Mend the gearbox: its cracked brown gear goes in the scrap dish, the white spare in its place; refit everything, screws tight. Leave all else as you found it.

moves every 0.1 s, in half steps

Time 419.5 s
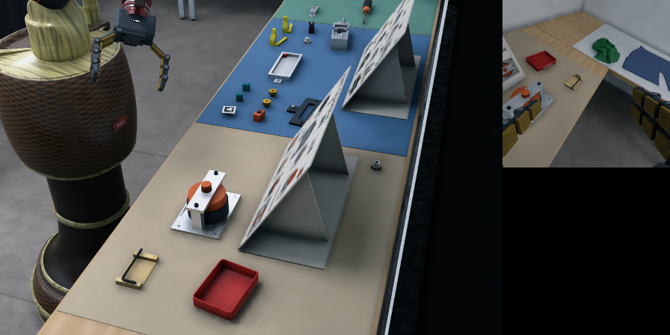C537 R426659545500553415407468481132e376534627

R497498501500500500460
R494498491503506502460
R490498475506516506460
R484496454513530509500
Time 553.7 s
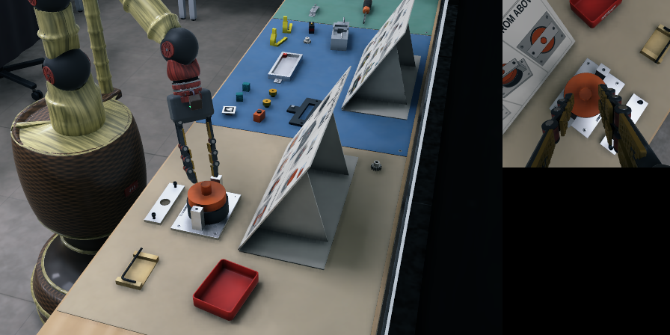C537 R466702522515591462407500464040e385593612

R503522492
R504522491
R503518492
R502512494500500500477
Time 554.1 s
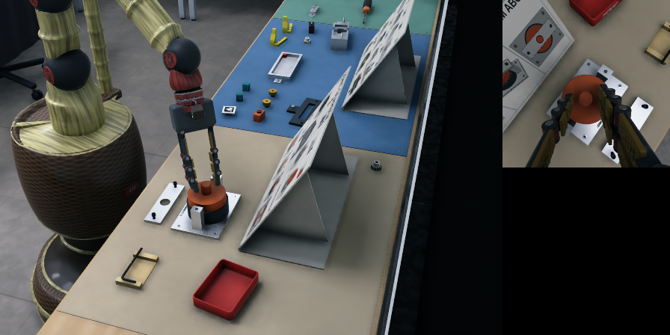C537 R467708520515592463407500464040e388595609

hold
R497500501
hold
hold
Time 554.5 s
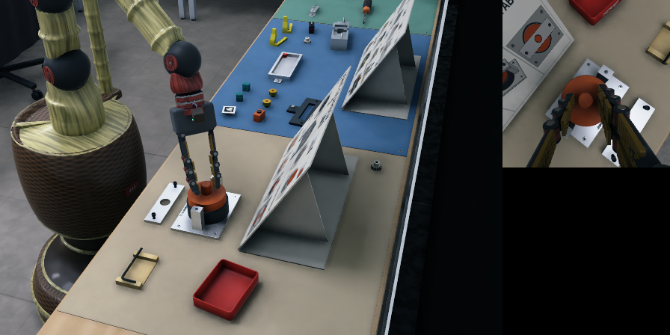C537 R467709520515592463407500464035e389595608

hold
hold
hold
hold
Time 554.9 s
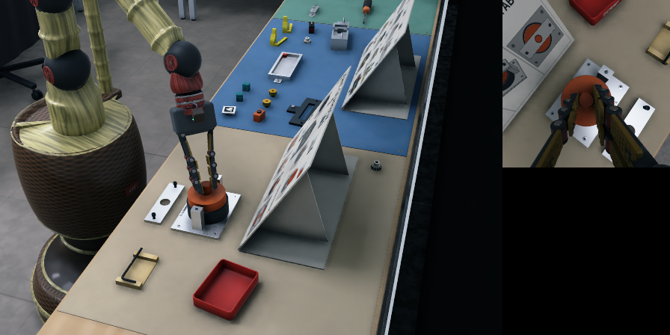C537 R467709520515592463407500464023e389595608

R497496501500500500493
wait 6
R497484501
R497470501
R499460502
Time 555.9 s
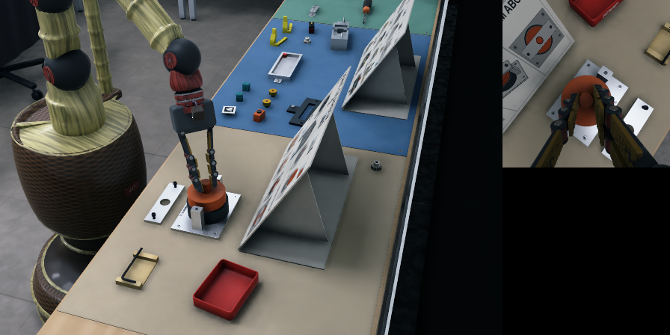C537 R467706520515592463407500464023e388595609

R499462502
R500464507
R502468518500498500500
R504476548500492500500
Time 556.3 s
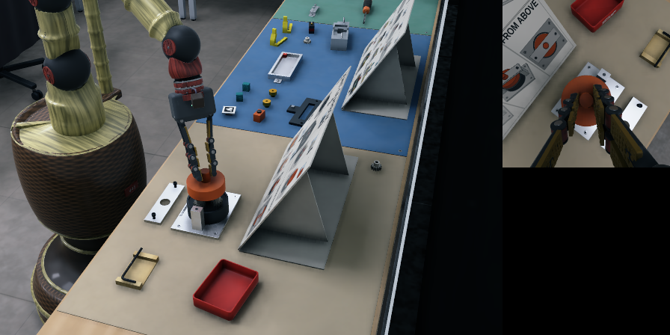C537 R467699521515592463407500463023e386593612

R505490577500488500500
R506498597500484500500
R508504605500484500500
R508516605500482500500
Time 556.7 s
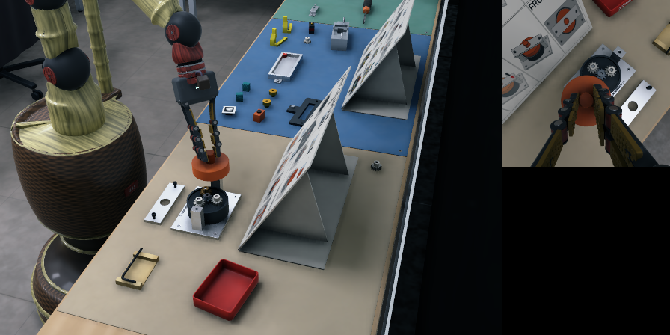C537 R469699539518591463411499454023e379590620

R508532598503484499500
R504552574503488499500
R503568547503492499500
R499568523
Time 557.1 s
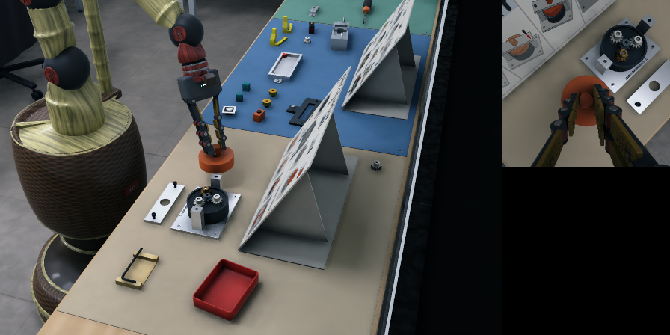C537 R471709555521591465415500447023e378591624

R499552509
R497532501
R496520500
R496508500
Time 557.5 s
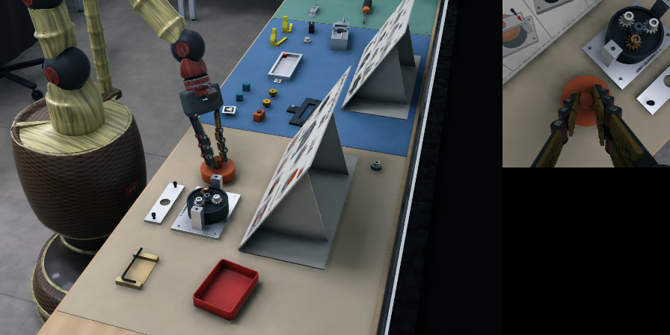C537 R471718556522592466416500446023e382593622

R497502501
hold
hold
R498498499501500498513
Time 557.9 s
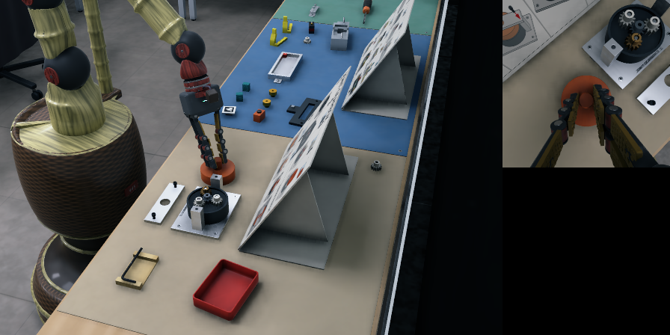C537 R471718556521592466416500446023e382593622

hold
hold
hold
hold
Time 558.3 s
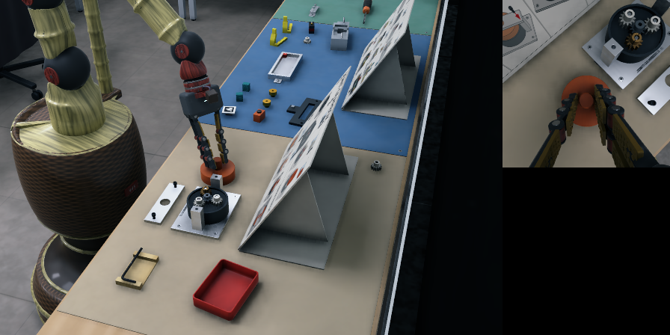C537 R471718556522592466416500446030e382593622

R497496501
hold
hold
R496492502
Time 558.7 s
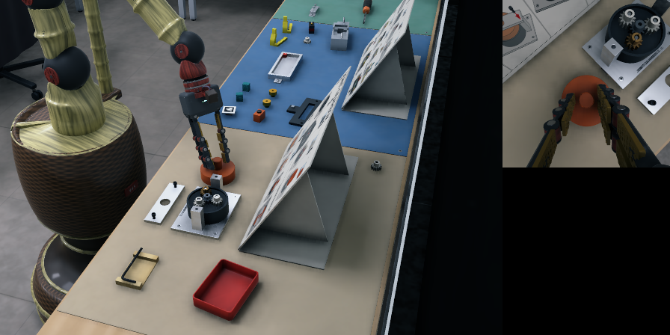C537 R471718556522591466416501446036e382593622

R494482506
R492472509
R492468509
R492468505503502499490
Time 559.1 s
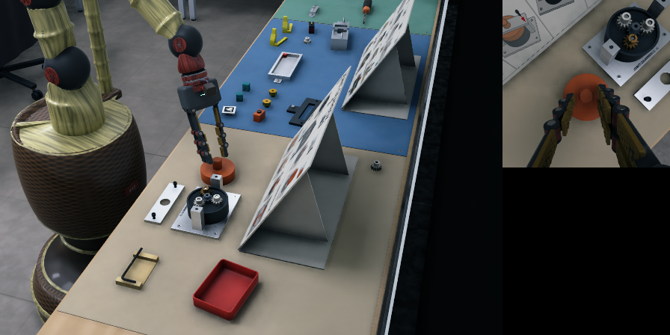C537 R470714558522591466416501446036e379592624

R491468496504508500500
R492468476512520500500
R492474450521538501500
R495482427529550502500
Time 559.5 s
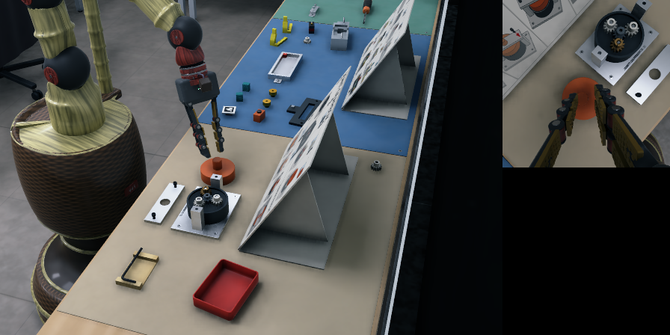C537 R469709555519593469411503455027e379591622

R494490417529554502500
R492492416528556504500
R490496420527556506500
R494496425524552506500
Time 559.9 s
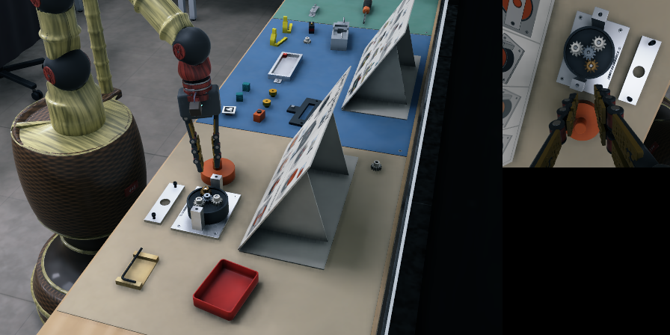C537 R467707537506599487400506499026e390594608

R495500435520546506500
R495500449516538505500
R494502465509528504500
R498502482505516503500
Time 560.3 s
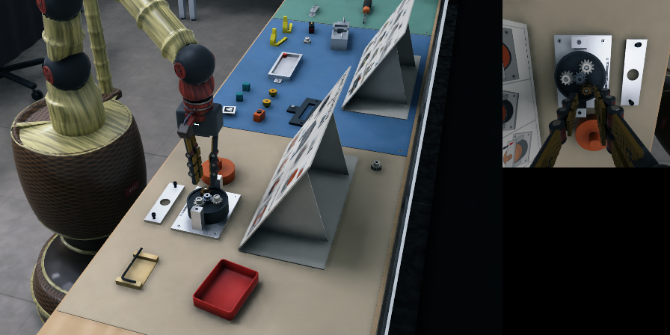C537 R466708525501600499404501527026e397600597

R499502494
hold
hold
hold
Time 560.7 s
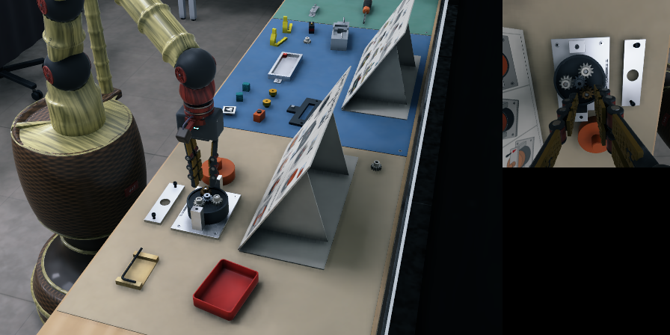C537 R466709524500600500404500529026e398601595

R499496502
hold
hold
R501496503
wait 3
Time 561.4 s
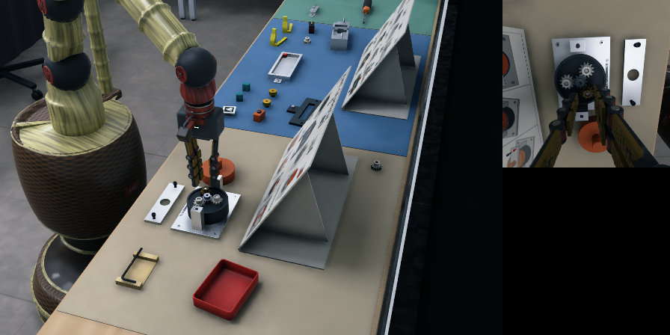C537 R467708525500600500404500529026e398601595

R496504502
R496510502
R498518503
R499520502
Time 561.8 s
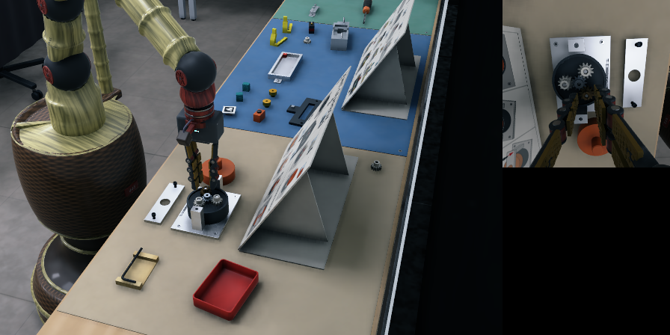C537 R466711525500600500404500529026e399601595

R499520502
R497512501500500500483
R499504502
R499498502
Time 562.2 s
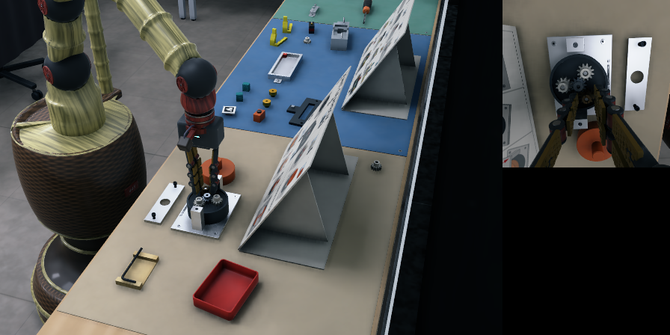C537 R466714525500600500404500529025e399602594

hold
hold
hold
hold
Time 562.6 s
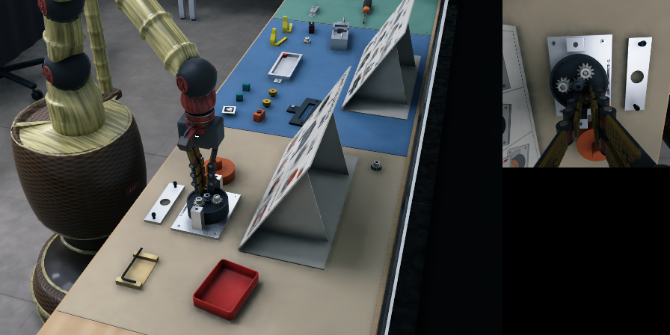C537 R466714525500600500404500529012e399602594

hold
hold
hold
R499484502
R499472502
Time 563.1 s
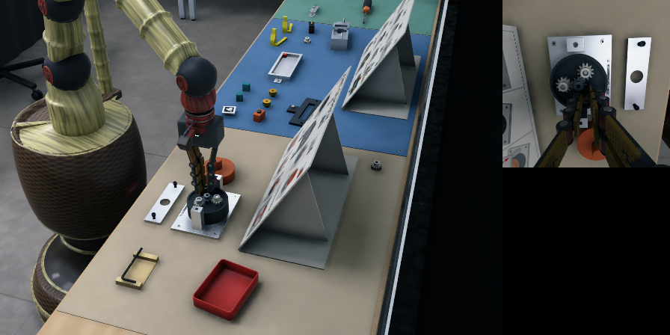C537 R466713525500600500404500529012e399602594

R499464502
R497464501
R499464494498502499500
R502466482498502496500
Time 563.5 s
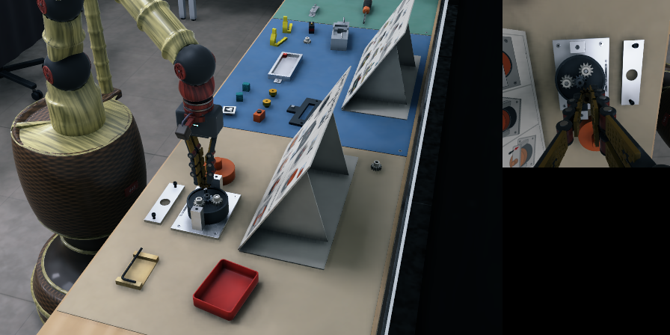C537 R467706524500600499405501530012e398600596

R509476453494504494500
R516490424489506491500
R520498403486508489500
R521498394484508485500
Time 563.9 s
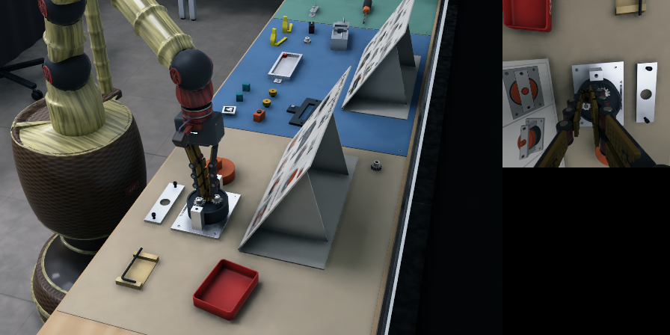C537 R470704508507599492406509534012e399603591

R520496392481508485500
R520498392481508485500
R522504393481508485500
R522512393481508485500
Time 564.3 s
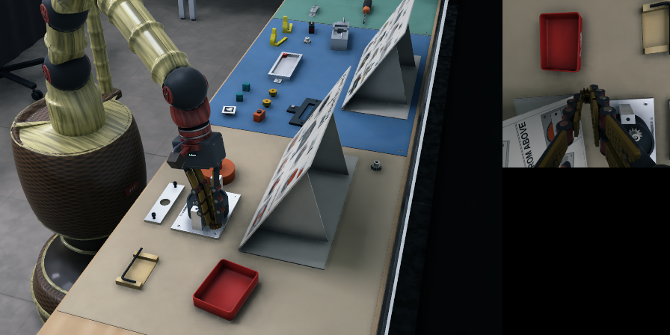C537 R475705485515597480410522537012e402609581

R521518394480508487500
R520520396482508488500
R520520406483508486500
R517520418484508487500
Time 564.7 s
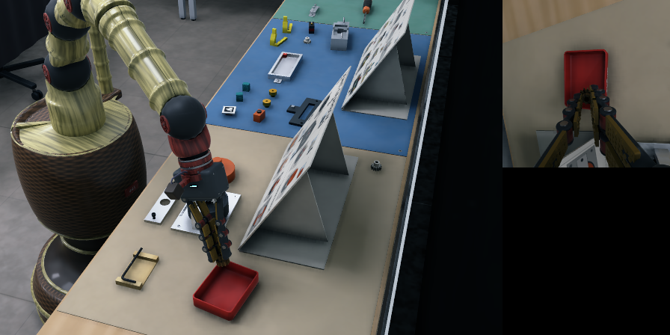C537 R479710464522593469414533539012e405617571

R510524447488504492500
R504526476493502496500
R500516496
R499504502
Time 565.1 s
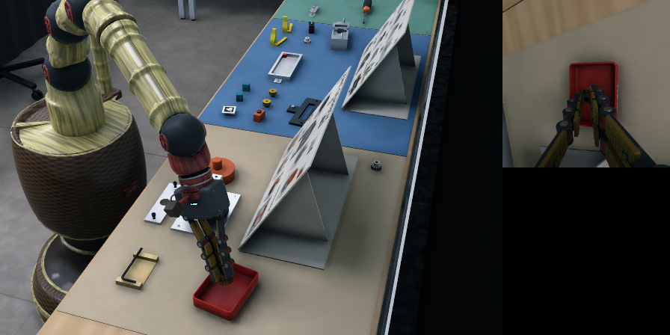C537 R480715459524591465416537539012e406622567

hold
hold
hold
hold
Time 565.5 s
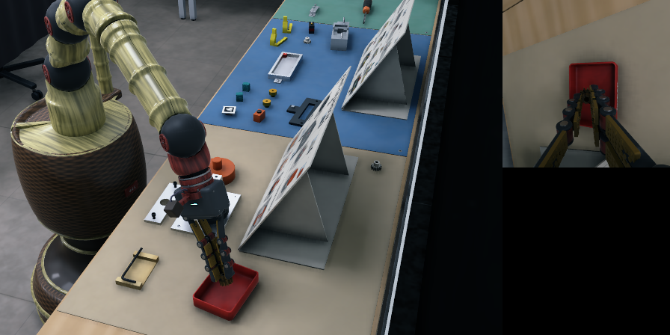C537 R480715459524591465416537539012e406622567

R497504505
R495514508
R493524510
R495524508
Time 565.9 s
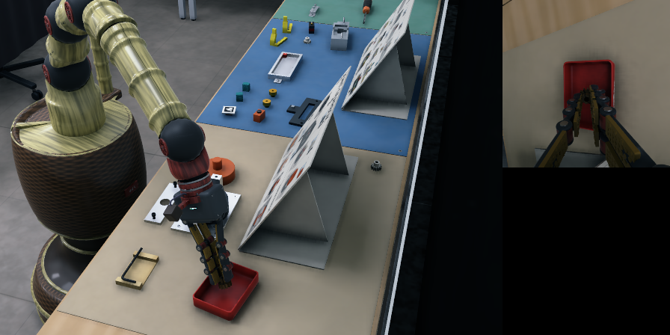C537 R479718460524591465416537539012e406622567

R496522507
R498516503
hold
hold
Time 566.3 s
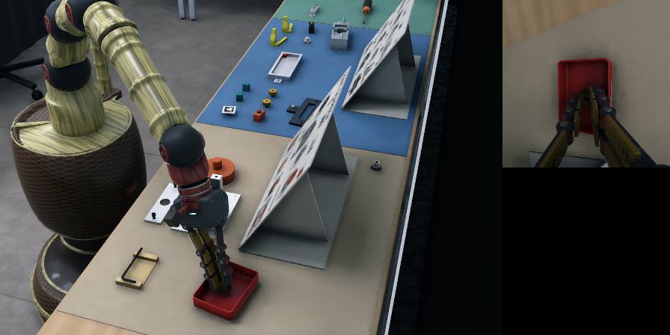C537 R479722460524591465416537539012e406623567

hold
hold
R500498504500500500514
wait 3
R499498502
hold
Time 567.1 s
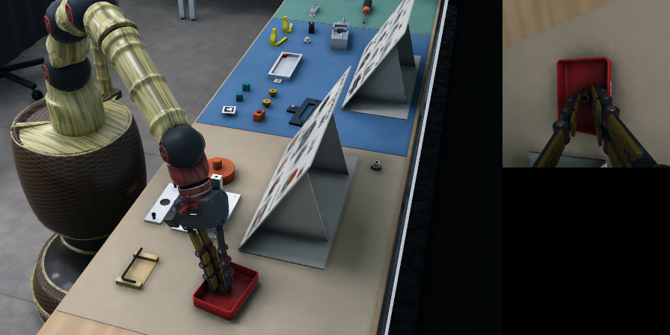C537 R479723460524591465416537539023e407623567

hold
hold
R498494503
R496488507
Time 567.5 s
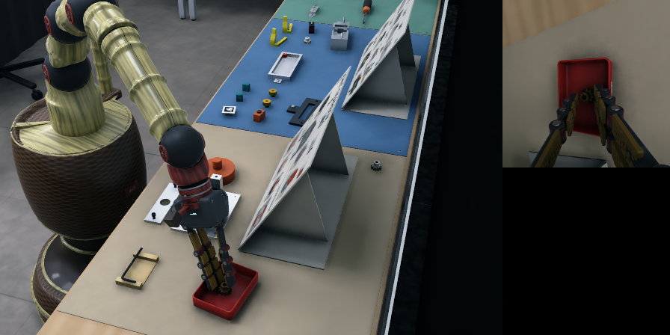C537 R479722460524591465416537539026e407623567

R493480510
R493472510
R493470510
R492466512
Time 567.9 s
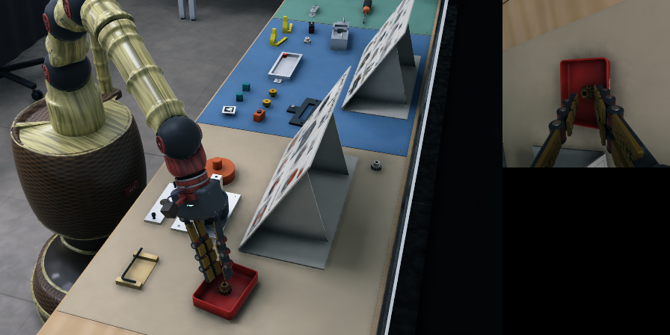C537 R477718462524591465416537539026e405620569

R493464515
R495460511
R498464506
R498478503
